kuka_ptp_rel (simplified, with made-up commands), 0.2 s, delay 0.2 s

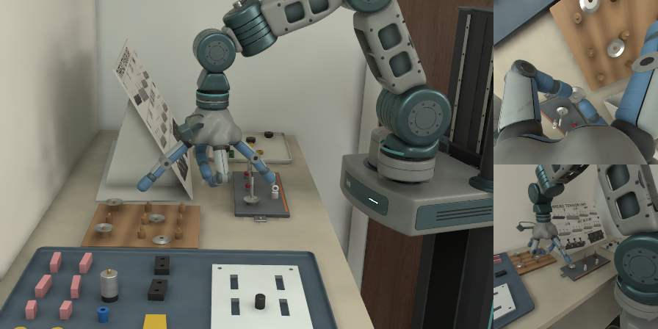R joints -60 69 21 101 0 58 81, 528 82 71, 0 0 -100, 0 -100 0, 22, tips 0 -20 128, 127 0 135, 0 21 128, -121 0 140. Torso joints 548. Base. Camera 873 1170 504, -34 -89 -32, -94 34 4

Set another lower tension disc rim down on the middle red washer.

PTP_REL {A1 -2.53, A2 2.87, A3 -3.95, A4 4.71, A5 0.14, A6 -0.80, A7 7.86}
GRIP(7.0)
